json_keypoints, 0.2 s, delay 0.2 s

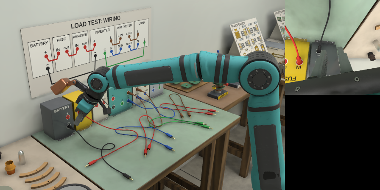R 829 124 119, 49 7 -87, -17 99 -2, 24. Camera 106 1005 742, 40 -82 -42, -90 -44 0
{"arm": {"points": [769.7, 115.1, 223.3, 832.6, 102.1, 119.7, 825.3, 145.2, 119.0]}}

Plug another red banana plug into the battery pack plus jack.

{"arm": {"points": [719.4, 133.0, 187.7, 769.9, 161.0, 80.3, 735.9, 188.5, 80.3]}}
